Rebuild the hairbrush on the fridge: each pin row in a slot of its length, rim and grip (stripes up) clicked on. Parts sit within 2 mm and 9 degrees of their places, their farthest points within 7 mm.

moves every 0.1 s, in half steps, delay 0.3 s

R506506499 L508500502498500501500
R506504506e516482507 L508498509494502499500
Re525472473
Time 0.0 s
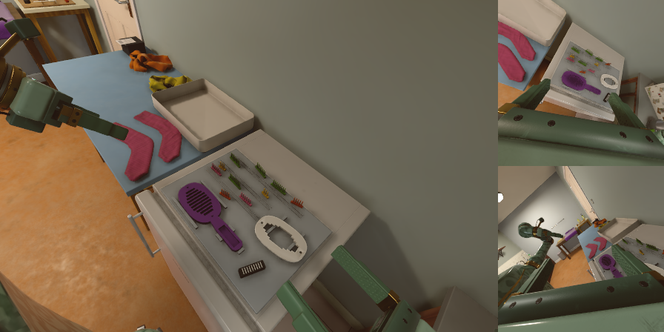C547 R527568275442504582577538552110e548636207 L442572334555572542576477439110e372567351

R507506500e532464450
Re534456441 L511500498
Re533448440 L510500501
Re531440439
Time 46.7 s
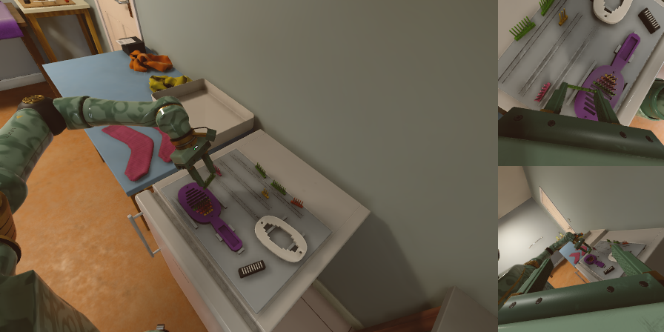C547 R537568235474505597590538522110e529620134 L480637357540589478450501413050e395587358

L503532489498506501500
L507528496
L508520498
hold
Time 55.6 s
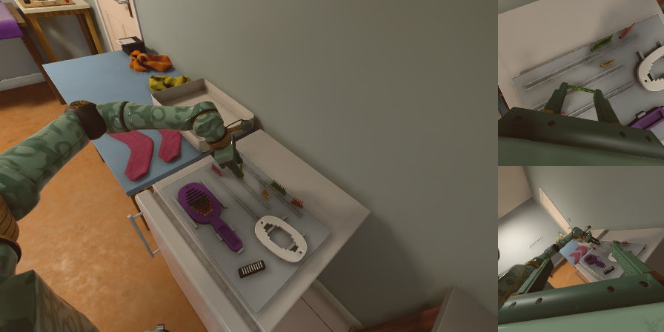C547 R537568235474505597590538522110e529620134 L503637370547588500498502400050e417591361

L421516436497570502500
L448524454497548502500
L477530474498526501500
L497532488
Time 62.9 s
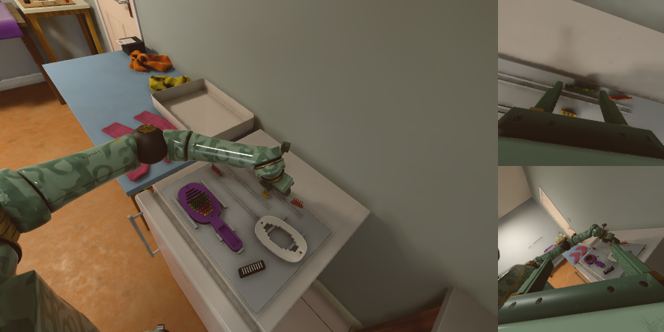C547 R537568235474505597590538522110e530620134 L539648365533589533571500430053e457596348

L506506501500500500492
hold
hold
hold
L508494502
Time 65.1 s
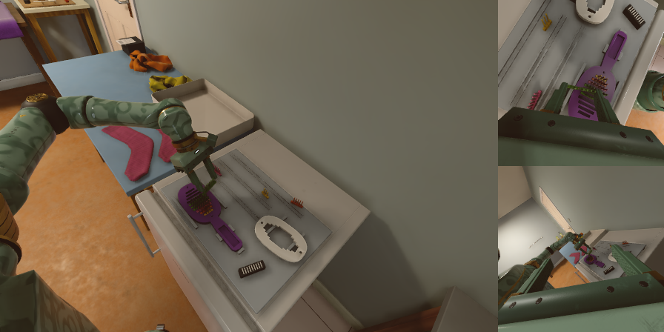C547 R537568235474505597590538522110e529620134 L479637354538588472441500420050e395586358

L505526497
L506520499
hold
L506506499
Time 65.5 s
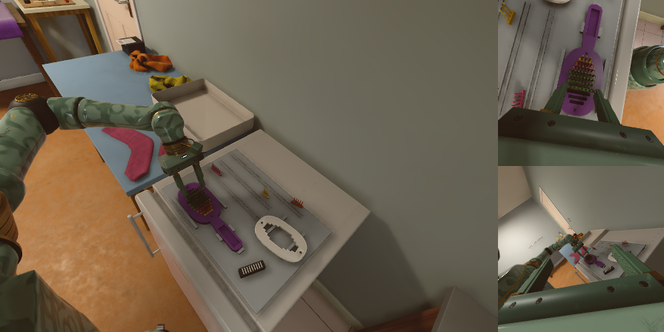C547 R537568235474505597590538522110e530620134 L472642351531589465426500433050e392586357

hold
hold
hold
hold
hold
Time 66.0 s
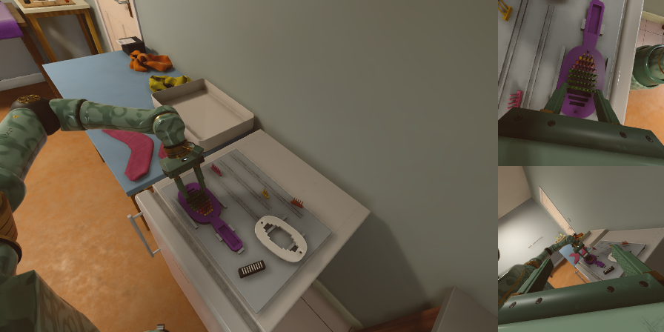C547 R537568235474505597590538522110e530620134 L472644351531589466426500432050e392587357

L504502495
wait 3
L506506499
L504508500
L503510498498502501500
L503512498
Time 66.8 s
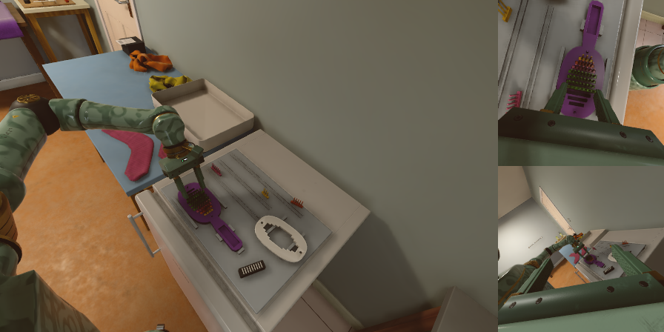C547 R537568235474505597590538522110e530620134 L472644351531589466426500432050e392587357

L504514500
L504514500
L505514497
L505514497
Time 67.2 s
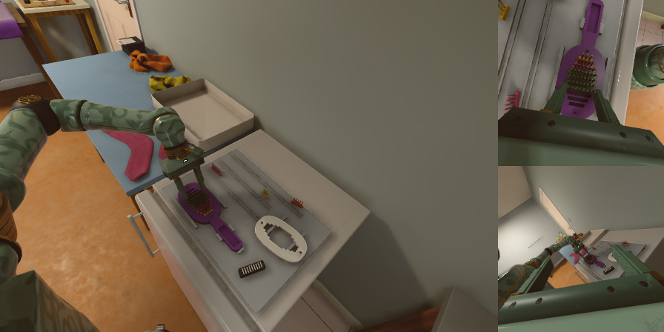C547 R537568235474505597590538522110e530620134 L472645351531588465426499433050e392587357

hold
L503508498
hold
hold
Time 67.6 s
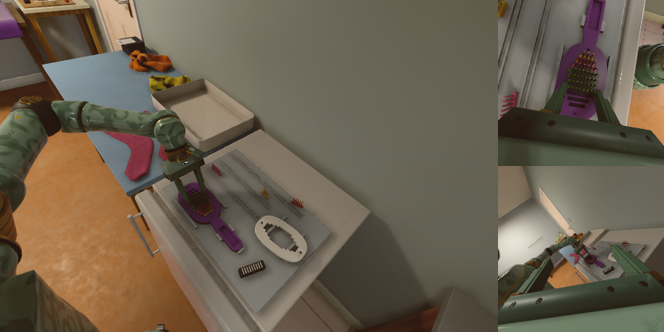C547 R537568235474505597590538522110e530620134 L472647351531588465426500433050e392588357

L506500499500500500500
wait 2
L503504498
L503504498500500500510
L503504498500500500507
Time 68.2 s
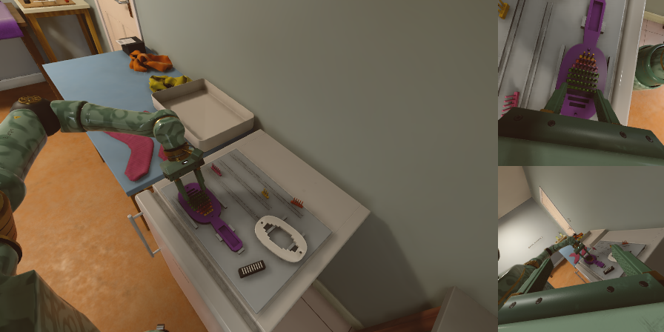C547 R537568235474505597590538522110e530620134 L472646351532588465426501433050e392587357

hold
hold
hold
hold
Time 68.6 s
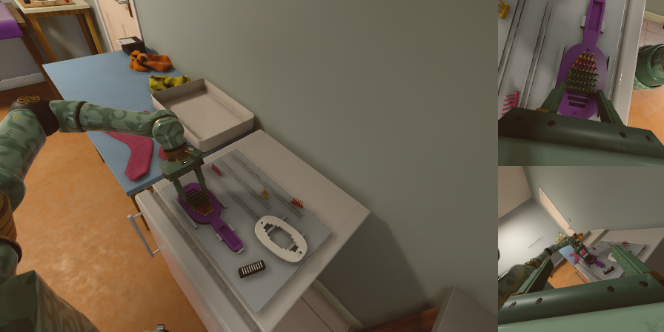C547 R537568235474505597590538522110e530620134 L472646351533588466426501433057e391587357

L503500501499502503500
L499494503498502504500
L495484508498500504500
L494476513499496503500
L499476517499486503500
L506486522499470503500
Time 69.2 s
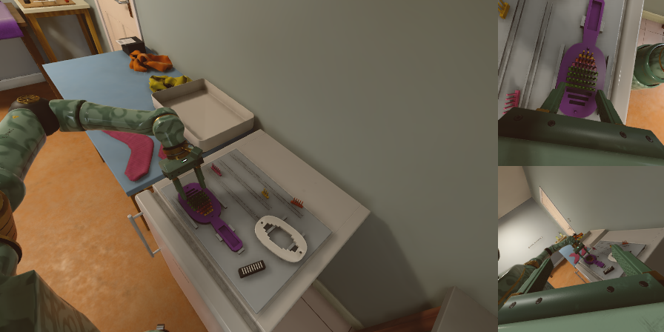C547 R537568235474505597590538522110e530620134 L471645351531588465426500433057e391587357

L516496530499448503500
L522504536500432504500
L526508538501422506500
L528508539501418506500
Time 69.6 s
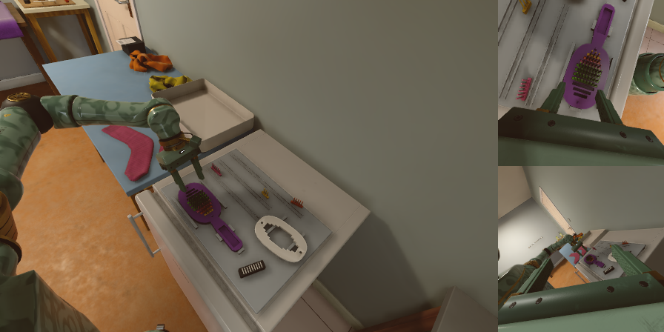C547 R537568235474505597590538522110e529620134 L471640356536589471438499421057e389585356

L530508541500418504500
L527508540500418504500
L527510540500416504500
L528508539499418506500
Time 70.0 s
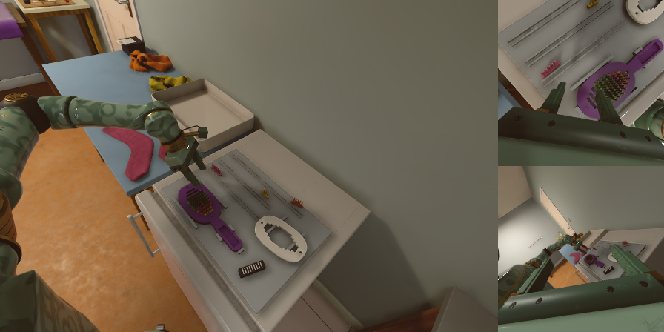C547 R537568235474505597590538522110e530620134 L476640365543590496493499400057e388585356

L526508535500426504500
L522508529500438504500
L516506518500460504500e482488497
L511506510500478504500
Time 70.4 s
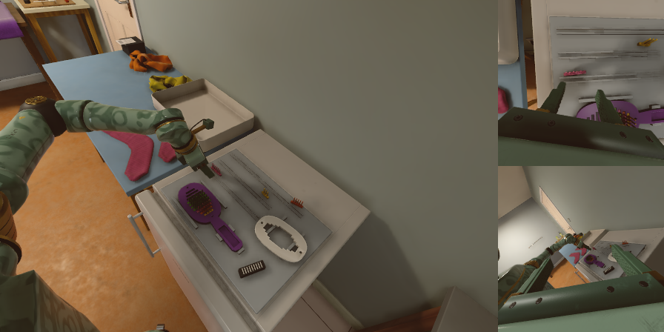C547 R537568235474505597590538522110e529620134 L480641374536591520551499414057e395588358

hold
L504504500500498500500
hold
hold
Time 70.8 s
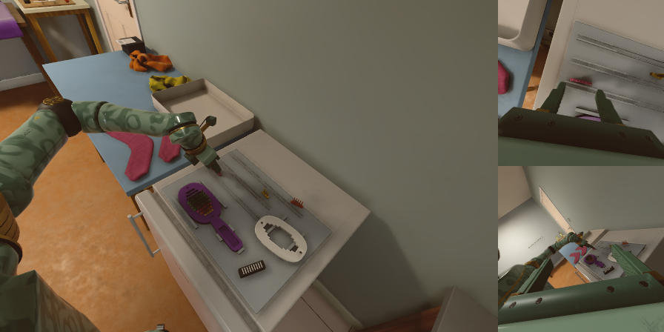C547 R537568235474505597590538522110e530620134 L482642378527592529572501431057e403589360

L508514502500502500500
L513522506
L514526508500502500500
L514528508
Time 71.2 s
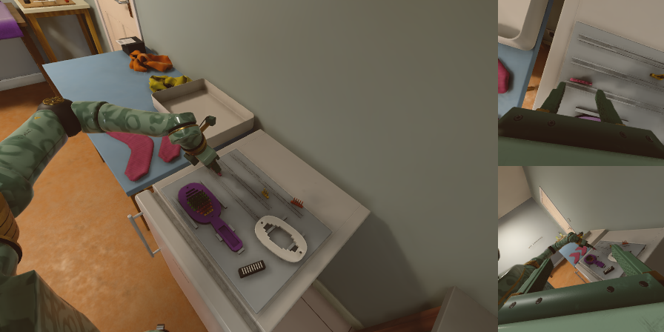C547 R537568235474505597590538522110e530620134 L482642378528591530572501431057e403589360

L510526505500502500500
L510522505
L508516502500500500500
L506510501
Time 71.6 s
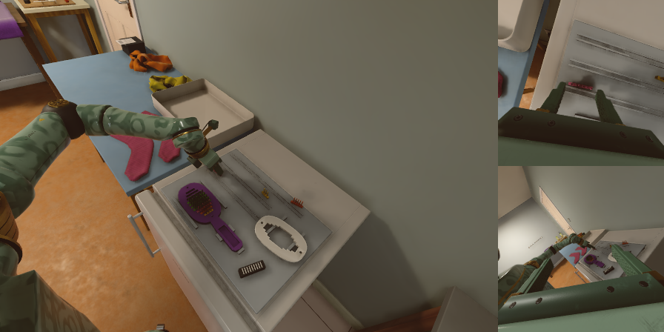C547 R537568235474505597590538522110e530620134 L484646379529591530572500430057e405591360

hold
hold
L506506499498500501477
hold
hold
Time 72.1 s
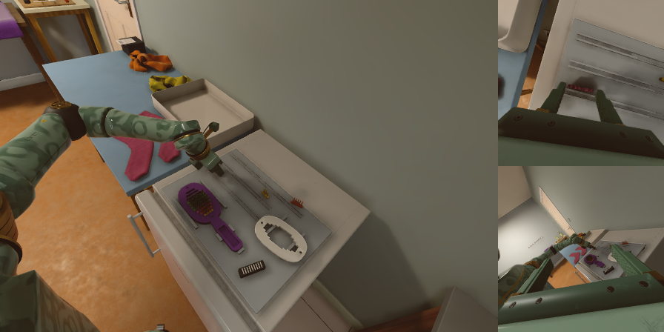C547 R537568235474505597590538522110e530620134 L485648380529591530571500430057e405592360

hold
hold
L504504500500502500492
hold
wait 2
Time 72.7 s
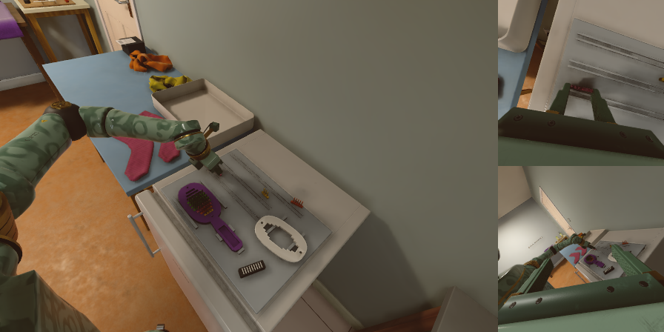C547 R537568235474505597590538522110e530620134 L485648380529591530572500430039e405592360

L504494500
L504482500
L505466497
L504458495498504501500
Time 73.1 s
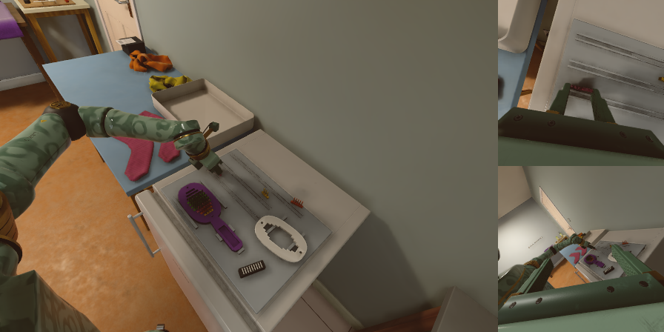C547 R537568235474505597590538522110e530620134 L485648380529591530571500430039e405592360

L500462488498520501500
L494474478498540501500
L487490463498562501500
L481502453498580501500
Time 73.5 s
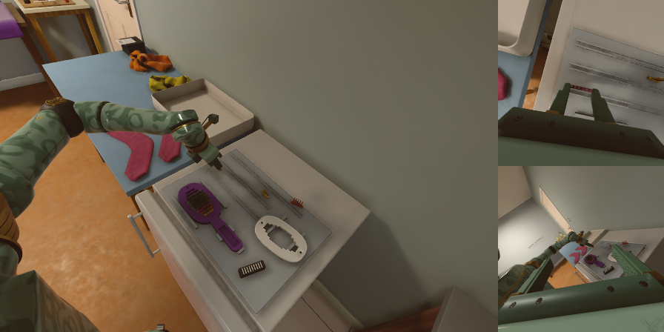C547 R537568235474505597590538522110e530620134 L484640380530591529569500428039e404589360

L478504448498590501500
L478504448497592499500
L477506446497592499500
L477504446497592499500
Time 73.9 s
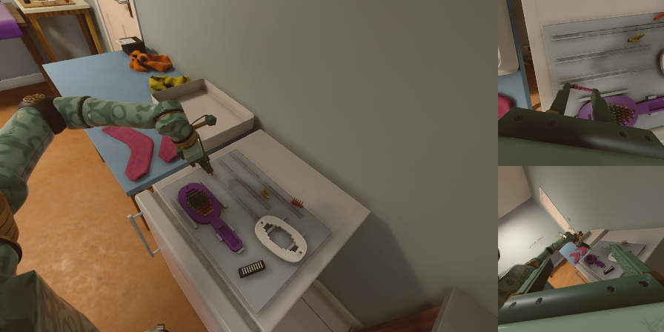C547 R537568235474505597590538522110e530620134 L480637371540591511526500403039e396587359

L478506445498592501500
L480508449498584501500
L488516461498564501500
L496524474498540501500
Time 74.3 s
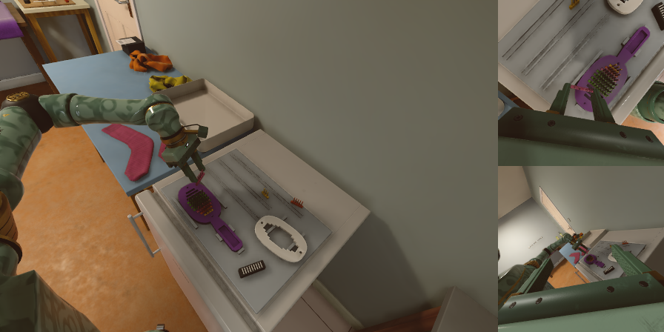C547 R537568235474505597590538522110e530620134 L473637361538591484460501408039e389585357

L501530486498520501500
L505530492
L507526496
L508520498499500503500
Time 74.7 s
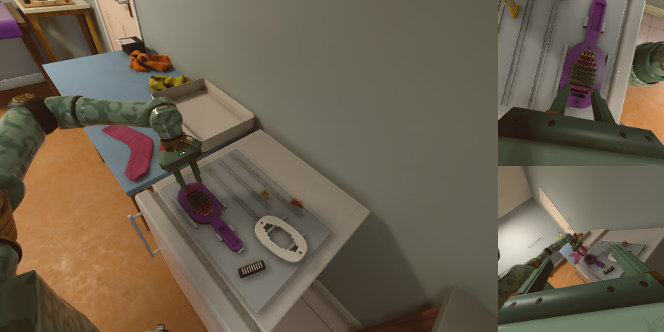C547 R537568235474505597590538522110e530620134 L470640353529591470426500432039e391586357

hold
hold
L503504498
hold
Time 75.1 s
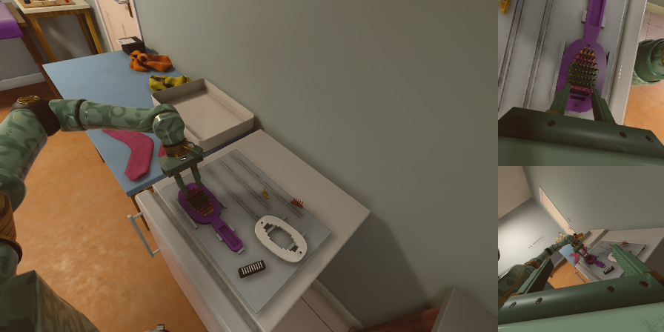C547 R537568235474505597590538522110e530620134 L470644353528591469426500433039e392587357

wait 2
L506506499
L506506499500502500500
L506508499
L504510500
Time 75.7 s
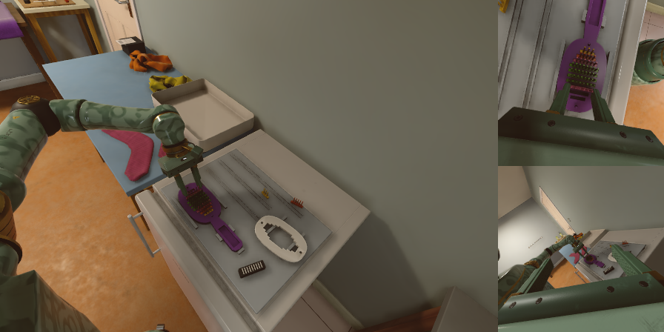C547 R537568235474505597590538522110e530620134 L470644353528591469426500433039e392588357

L503512498
L505514497
L506514499
L506512499
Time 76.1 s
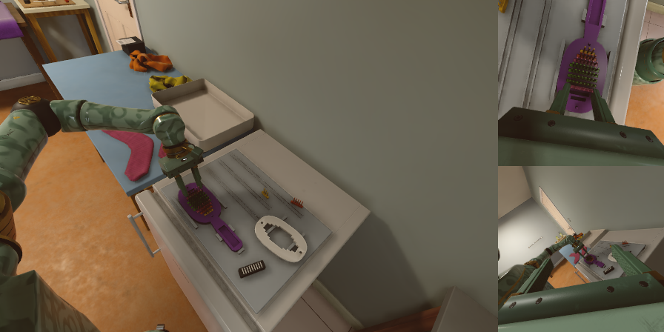C547 R537568235474505597590538522110e530620134 L470645353528591469426500433039e392588357

L503510498
hold
hold
L506506499
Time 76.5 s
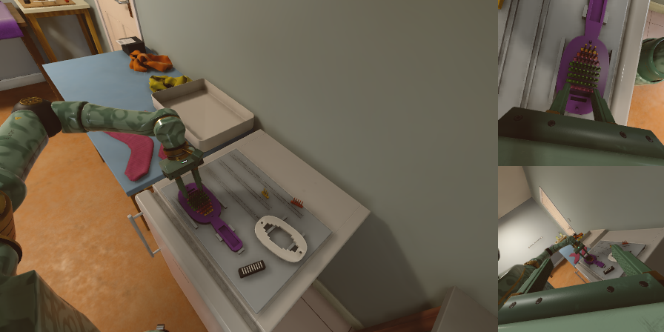C547 R537568235474505597590538522110e530620134 L471647353528591469426500433039e392588357

hold
L504500500500500500500
hold
L505502497
L505504497
hold
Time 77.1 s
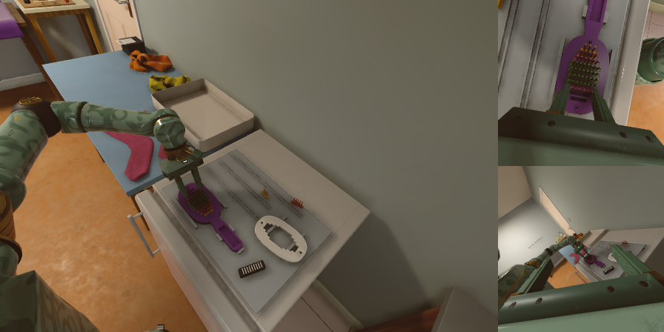C547 R537568235474505597590538522110e530620134 L470647353528591469426500433039e392588357

hold
L506504499500500500510
L506504499500500500507
L503504498
hold
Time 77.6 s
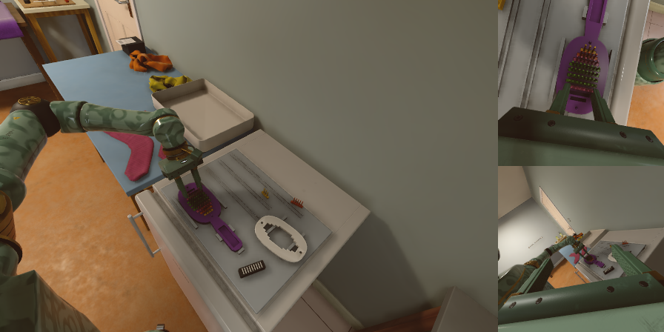C547 R537568235474505597590538522110e530620134 L470647353529591469426501433039e391588357

hold
hold
hold
hold
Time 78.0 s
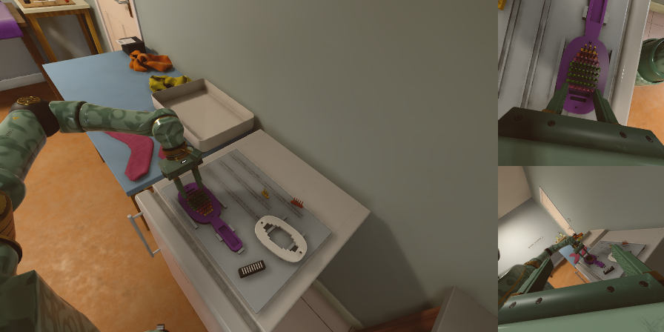C547 R537568235474505597590538522110e530620134 L470647353529591470426501433046e391588357

hold
L503500501499502503500
L502492503498502504500
L500482507
L500474507498498501500
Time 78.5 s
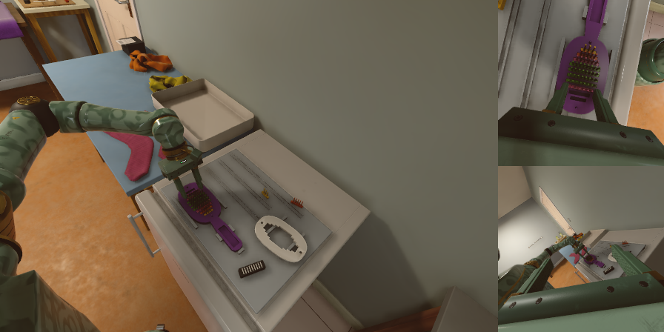C547 R537568235474505597590538522110e530620134 L470647353529591470426501433046e391588357

L515476505498488501500
L540484501500476500500
L576496493500456500500
L603506488500436500500
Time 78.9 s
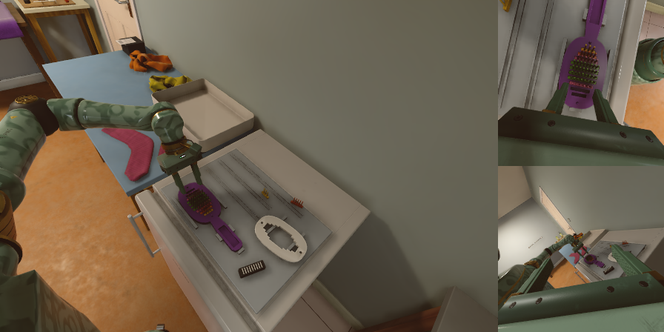C547 R537568235474505597590538522110e530620134 L469643354528591469426500433046e391587357

L624510488500424500500
L632510485502418499500
L634510486502416499500
L634510486502416499500
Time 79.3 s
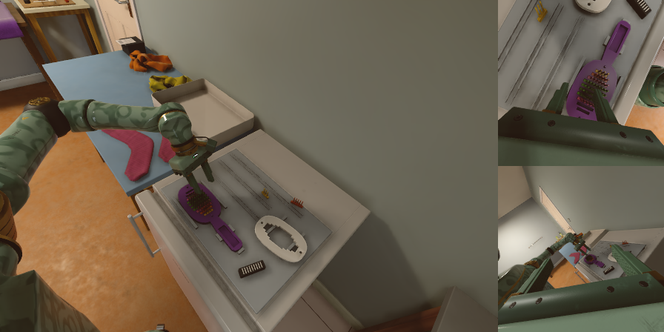C547 R537568235474505597590538522110e530620134 L483640354537591480451500413046e399590359

L636510485502416499500
L634510486502416496500
L634510486502414496500e604490467
L633510487503418498500e605464457
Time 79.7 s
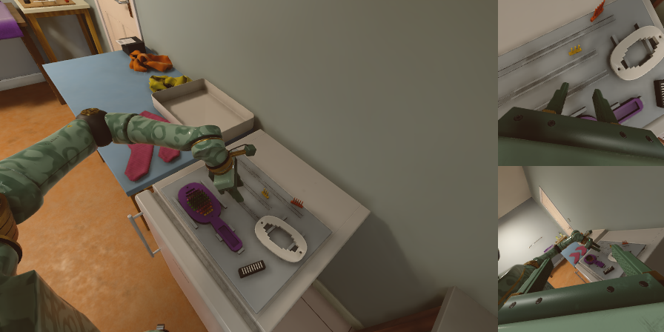C547 R537568235474505597590538522110e530620134 L510641350542591505511501401046e425596359

L618508489503428498500e585454455
L596508493502442496500e560458461
L566506500501464497500e521472485
L537506503502482499500e488484515
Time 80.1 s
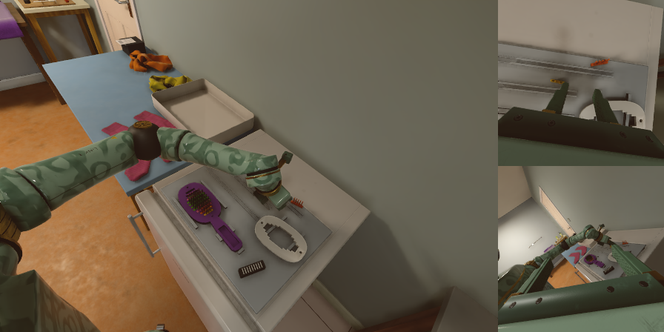C547 R537568235474505597590538522110e530620134 L538642347532590530566501425046e459593347

L519506505
L515506505
hold
hold
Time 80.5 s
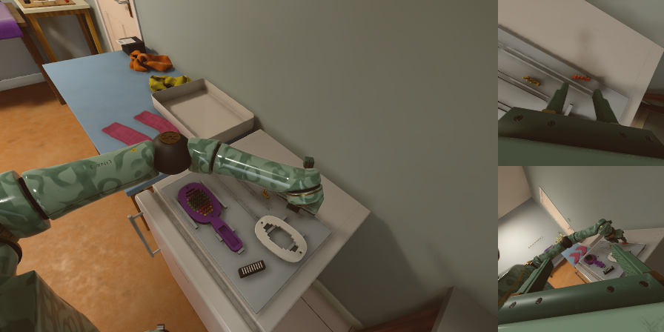C547 R537568235474505597590538522110e530620134 L551642346523589539585501448046e476588333

hold
hold
L509506504
hold
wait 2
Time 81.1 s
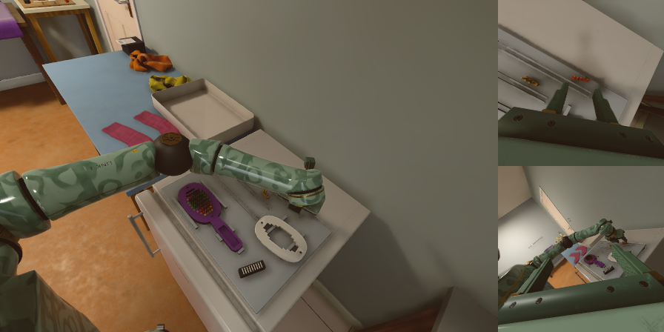C547 R537568235474505597590538522110e530620134 L552643346523589540586501448046e476588332

L513512513500498500500
L515518521e457494548
L519522523500496500500e455492546
L520524521e455496546
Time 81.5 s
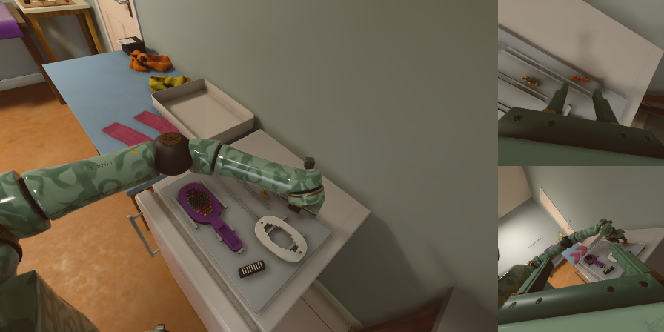C547 R537568235474505597590538522110e530620134 L551643346523589540586501448046e476588332

L518524515502498499500
L516520511
L513516511500500500500
hold
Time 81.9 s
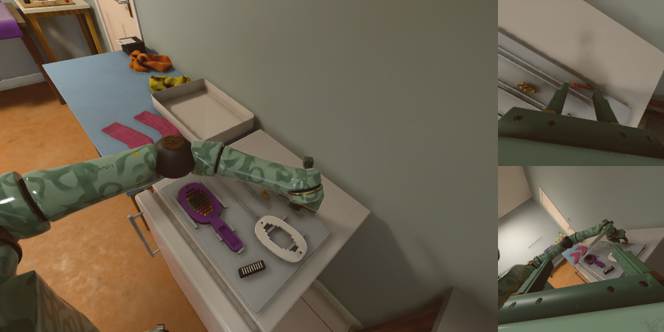C547 R537568235474505597590538522110e530620134 L553647350523589540587500450046e477588331

L512508504
L512506504500500500477
hold
hold
